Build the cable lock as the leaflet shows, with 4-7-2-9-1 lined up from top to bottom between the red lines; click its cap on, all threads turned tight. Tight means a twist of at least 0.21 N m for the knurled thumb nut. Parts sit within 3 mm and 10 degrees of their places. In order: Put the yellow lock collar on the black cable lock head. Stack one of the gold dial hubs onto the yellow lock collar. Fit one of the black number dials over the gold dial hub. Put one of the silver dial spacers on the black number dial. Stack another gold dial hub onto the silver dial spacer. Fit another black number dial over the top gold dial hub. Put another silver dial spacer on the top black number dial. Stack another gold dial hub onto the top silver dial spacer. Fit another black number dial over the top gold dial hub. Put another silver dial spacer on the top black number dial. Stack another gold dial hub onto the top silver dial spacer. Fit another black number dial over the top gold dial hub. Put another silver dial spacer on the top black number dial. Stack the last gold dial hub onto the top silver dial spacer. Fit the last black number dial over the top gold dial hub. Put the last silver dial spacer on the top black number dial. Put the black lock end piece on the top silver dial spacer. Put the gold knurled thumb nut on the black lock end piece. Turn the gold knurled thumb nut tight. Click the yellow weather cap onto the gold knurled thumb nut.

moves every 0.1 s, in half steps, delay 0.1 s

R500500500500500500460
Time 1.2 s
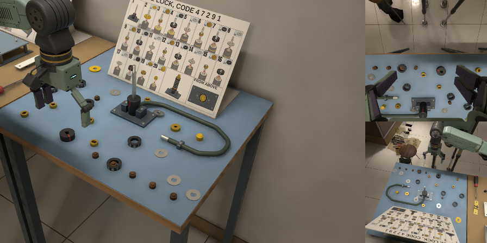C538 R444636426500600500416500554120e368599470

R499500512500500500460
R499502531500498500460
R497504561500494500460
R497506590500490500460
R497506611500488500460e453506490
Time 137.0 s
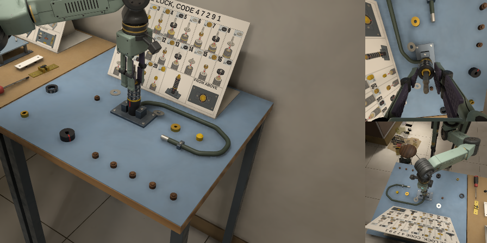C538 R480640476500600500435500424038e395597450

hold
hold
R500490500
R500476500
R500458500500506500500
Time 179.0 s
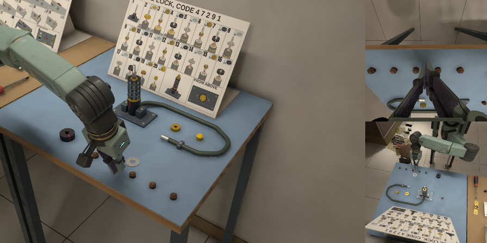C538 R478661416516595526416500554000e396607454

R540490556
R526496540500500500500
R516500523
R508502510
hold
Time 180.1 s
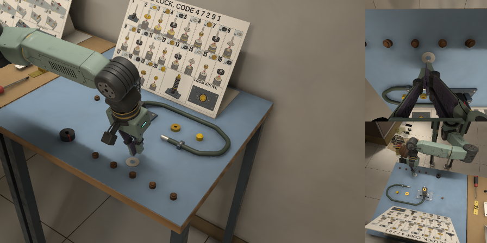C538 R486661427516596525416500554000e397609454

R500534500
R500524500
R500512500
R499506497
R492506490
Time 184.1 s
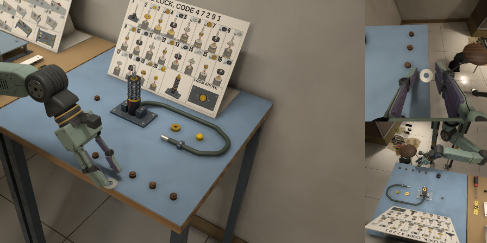C538 R470662406558575467448503415041e351636453

hold
hold
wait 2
R501510498
R503520499502502501500
R502520501
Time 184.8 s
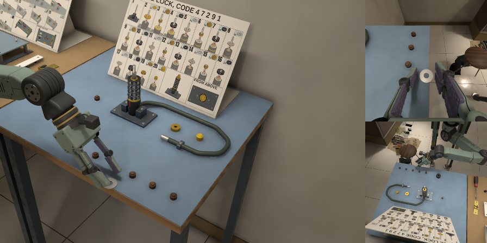C538 R470664406559574467449502414041e350637453

R500516500
R500508500
hold
hold
R500502500500500500491
hold
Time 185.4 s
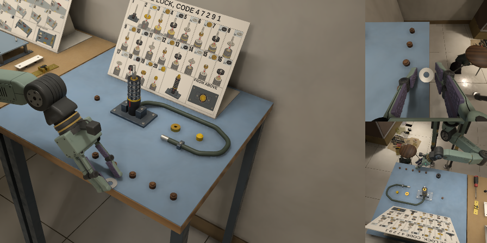C538 R470666406558575467448503414041e350638453

hold
hold
R500502500500500500497
hold
hold
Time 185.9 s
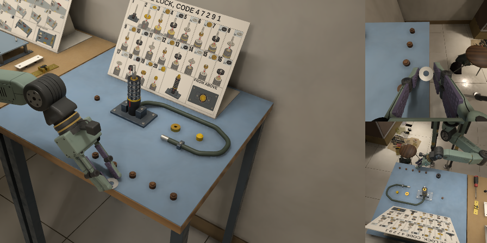C538 R470666406559574468449503414033e350639453

R506484506
R509462518
R512440539
R513428562
R513424584
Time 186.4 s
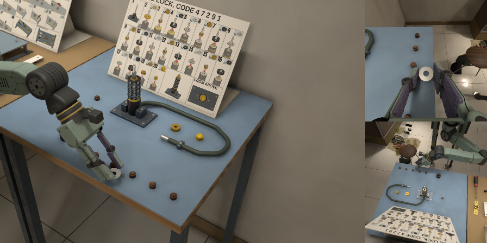C538 R472657412558574468449503414033e352634454

R511426602
R511428609
R510428610
R509430608500500500500
R509432608
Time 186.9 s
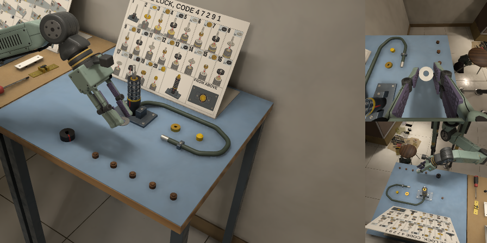C538 R475637440558574467448503415033e358628455

R510432613
R511440609
R511456602
R511474587502500501500
R508490563
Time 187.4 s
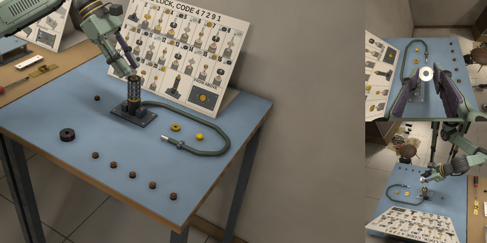C538 R477621469558574466448502415033e372619457

R505500539
R503502521
hold
hold
hold
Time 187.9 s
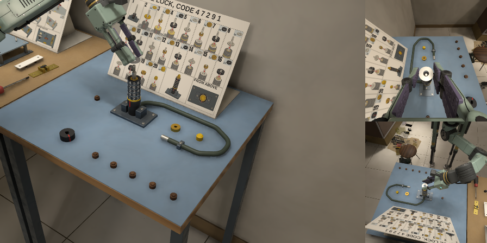C538 R478620477558575466448502415033e374618457

hold
R500512500
R500524500501500498500
R500532500
R500534500
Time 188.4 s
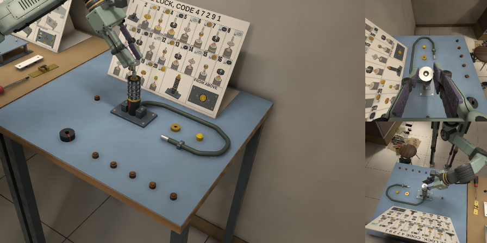C538 R478624477558574467448503415033e373621458

R500530500
R500528500
R500526500
R500524500
hold
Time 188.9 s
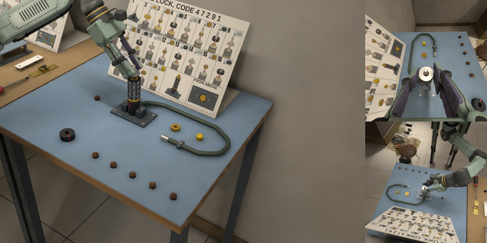C538 R478632476558574467448503415033e371626458

R500504500
hold
hold
R500500500500500500518
hold
hold
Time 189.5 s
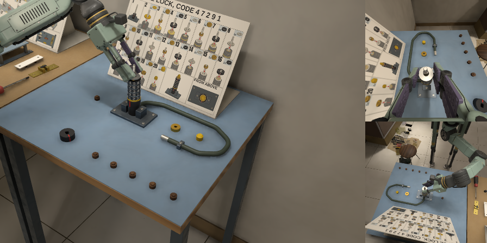C538 R478633476558574467448503415037e371626458

hold
hold
hold
R494492506
R483478510
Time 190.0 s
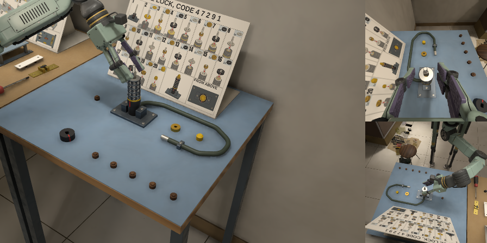C538 R478632477558574467448503415051e370626458

R473464515
R463456519
R459462514501500503500
R460478502503500507500
R458500484507500512500
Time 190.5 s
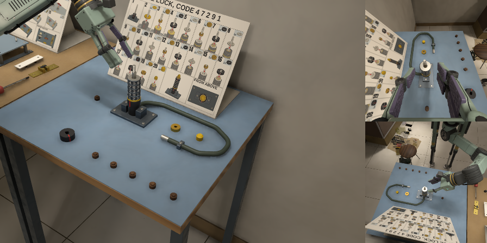C538 R468623480557576468448503415051e367620457

R454526461511498519500
R448548445515498527500
R441562434520500535500
R438568427521500541500
R437568426521500543500
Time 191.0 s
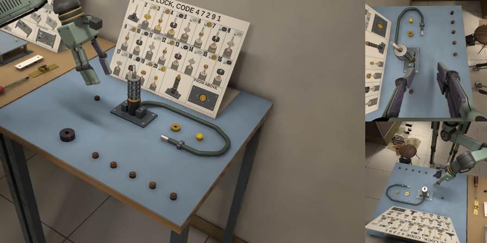C538 R453636465534592482448503414051e353616452

R437568429522500542500
R439568430521498541500
R448560441515498532500
R463554455509500523500
R477544473505500513500
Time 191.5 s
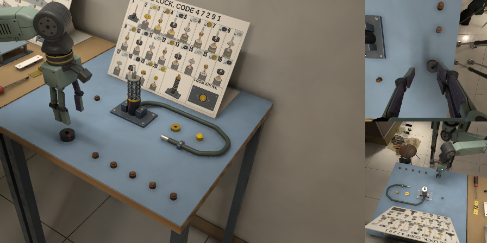C538 R438654448503600499449501414051e348608448

R490532486
R496520492
R498508499499500502500
hold
hold
